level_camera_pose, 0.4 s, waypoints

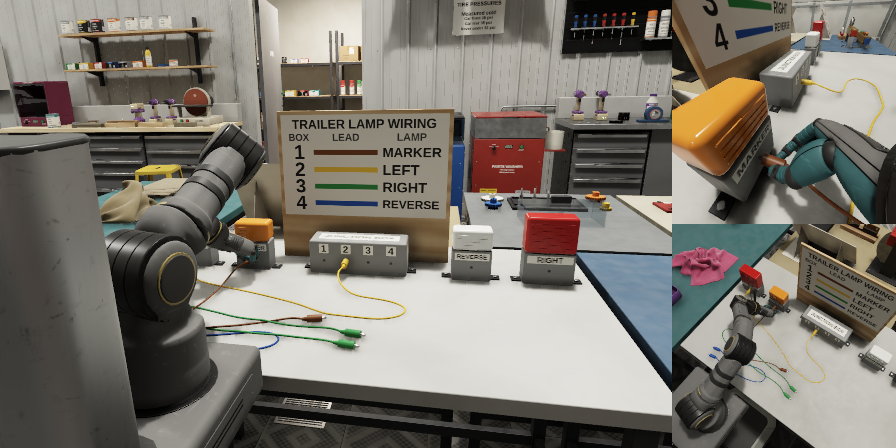R -231 424 1130, -2 74 67, 96 21 -20, 2, tips 13 30 104, 13 51 105, 5 38 53. Base. Camera 463, -1 29 96, 100 3 0
R442606533498574567596521480002t500500500i500500500m500500500 B500500500

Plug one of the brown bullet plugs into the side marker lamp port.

R443606534511576565598504480000t504524489i505476488m500501499
